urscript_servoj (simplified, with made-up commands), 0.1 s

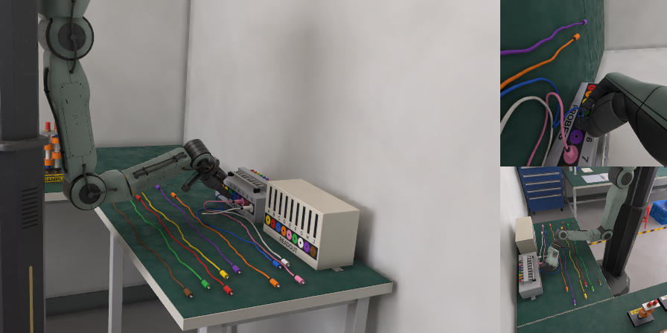R joints 23 2 108 35 -64 -101, 630 -124 55, 63 -38 -68, 52 86 0, 0, tips 19 44 148, 22 69 150, 8 53 77, -13 51 68. Torso joints 640. Base. Camera -918 -1265 663, 80 54 -26, 58 -81 8
servoj([0.4006, 0.0299, 1.8796, 0.6097, -1.1100, -1.7613])
rq_move(255)
set_thumb([0.019, 0.044, 0.148])
set_index([0.022, 0.069, 0.150])
set_middle([0.008, 0.053, 0.077])
set_ring([-0.013, 0.051, 0.068])
set_torso([0.640])
set_base([0.000, 0.000, 0.0000])

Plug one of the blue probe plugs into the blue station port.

servoj([0.4179, -0.0110, 1.8662, 0.6968, -1.0198, -1.9297])
rq_move(254)
set_thumb([0.024, 0.073, 0.136])
set_index([0.027, 0.041, 0.137])
set_base([0.000, 0.000, 0.0001])
